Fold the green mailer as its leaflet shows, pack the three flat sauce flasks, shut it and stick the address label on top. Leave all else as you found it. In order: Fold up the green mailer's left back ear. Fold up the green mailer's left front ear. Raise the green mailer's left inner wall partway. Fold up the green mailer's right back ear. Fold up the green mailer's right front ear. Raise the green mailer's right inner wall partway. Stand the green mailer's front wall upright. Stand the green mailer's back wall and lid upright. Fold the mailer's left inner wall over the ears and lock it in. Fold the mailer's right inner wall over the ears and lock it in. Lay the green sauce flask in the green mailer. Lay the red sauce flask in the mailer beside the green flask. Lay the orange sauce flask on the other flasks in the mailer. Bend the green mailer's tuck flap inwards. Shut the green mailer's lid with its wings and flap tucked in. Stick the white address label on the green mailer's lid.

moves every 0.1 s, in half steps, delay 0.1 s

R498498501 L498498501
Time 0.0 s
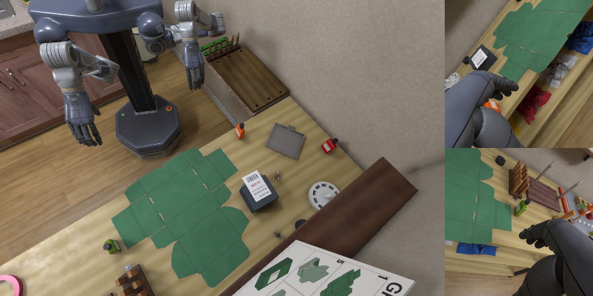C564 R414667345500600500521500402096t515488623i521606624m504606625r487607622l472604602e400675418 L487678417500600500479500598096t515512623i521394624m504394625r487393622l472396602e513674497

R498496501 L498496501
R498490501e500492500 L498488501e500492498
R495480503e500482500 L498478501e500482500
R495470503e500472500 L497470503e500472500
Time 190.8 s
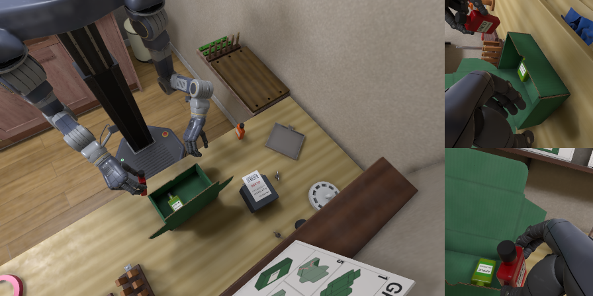C564 R452693305554584494550462422045t515515624i524576625m506576626r490543556l478542551e362700371 L501700343545579458573495568031t515476624i521431625m504430626r488430622l473428609e462701428

R557504502475446519500
R555506503474446521500
R555506503474446521500
R555504503475446519500
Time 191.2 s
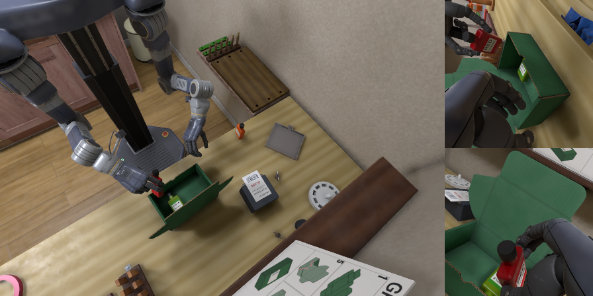C564 R464695305542591497581461457045t515515624i524576625m506576626r490543556l478542551e379701362 L501700343545579458573495568031t515476624i521431625m504430626r488430622l473428609e462701428

R555504501475448519500
R557506504475448519500
R555506503475446519500
R555506503475446519500t500523496m500489497
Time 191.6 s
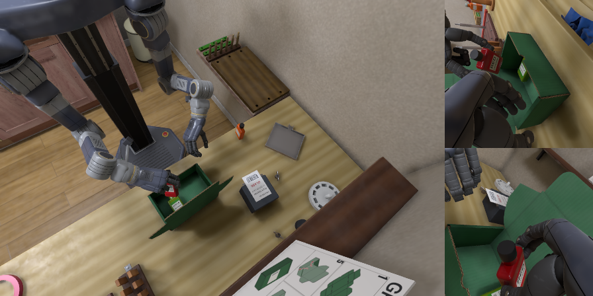C564 R477697305530595495595470500045t515515624i524576625m506576626r490543556l478542551e395696351 L501700343545579458573495568031t515476624i521431625m504430626r488430622l473428609e462701428

R555506503477448519500
R554506505477448519500
R552510505477450517500
R547518503480456516500
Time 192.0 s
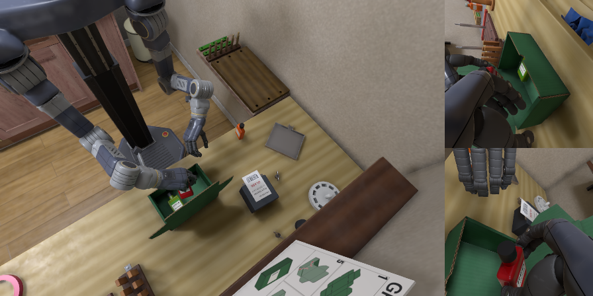C564 R489699305519597487590488542045t515515624i524576625m506576626r490543556l478542551e408687340 L501700343545579458573495568031t515476624i521431625m504430626r488430622l473428609e462701428

R532536504485468511500
R518554502490480506500
R508570502495490503500
R500576502
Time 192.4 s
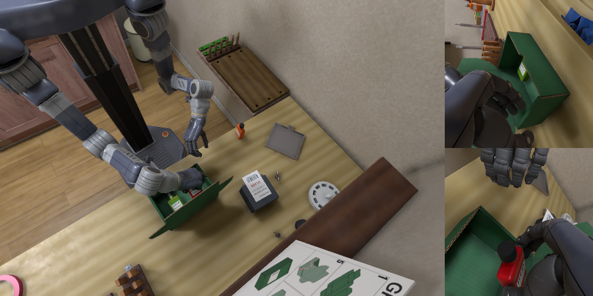C564 R496708305514597481579500561045t514515624i524576625m506576626r490543556l478542551e411684337 L501700343545579458573495568031t515476624i521431625m504430626r488430622l473428609e462701428

R497568503
R498550501
R498532501
R498520501499500498500
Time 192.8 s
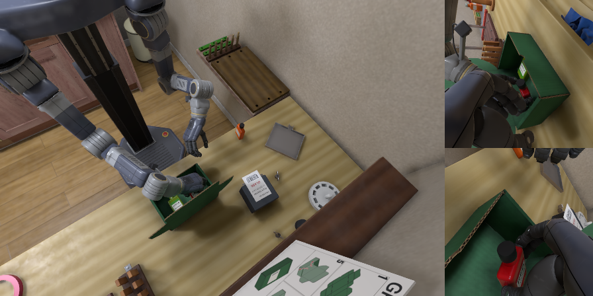C564 R495722306514597481579500561045t514515624i524576625m506576626r490543556l478542551e408686339 L501700343545579458573495568031t515476624i521431625m504430626r488430622l473428609e462701428

R495516505t502523495
R492516508499500498500
R490518508
R492520508498500500500
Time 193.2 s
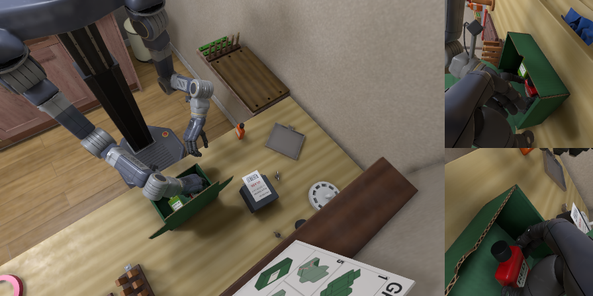C564 R495726307516597480579500561045t514515624i524575625m506575625r490543556l478542551e406688341 L501700343545579458573495568031t515476624i521431625m504430626r488430622l473428609e462701428

R492522506498500500500
R495522505498500500500
R495516503
hold
